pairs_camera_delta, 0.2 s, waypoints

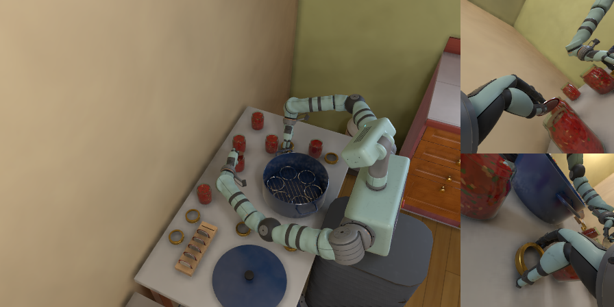R 287 -39 1982, 4 65 76, -34 73 -60, 73, tips 13 -3 105, 18 81 106, 3 84 105. L 29 7 1818, 19 -16 97, -7 98 18, 0, tips 13 -32 105, 18 -43 105, 3 -44 105. Base. Camera 2345, -4 -65 -76

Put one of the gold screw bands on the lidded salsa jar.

R: position x=+0 y=+0 z=+0 grip=+1 thumb thumb_x=+0 thumb_y=-2 thumb_z=-1 index index_x=+0 index_y=+2 index_z=+0 middle middle_x=+0 middle_y=-1 middle_z=+0 | L: position x=+0 y=+0 z=+0 rotation rx=-0.1 ry=+0.0 rz=+0.0 thumb thumb_x=+1 thumb_y=-6 thumb_z=-2 index index_x=-1 index_y=+4 index_z=-2 middle middle_x=+0 middle_y=+2 middle_z=-1 | base forward=+0 left=+0 turn_left=+0.0
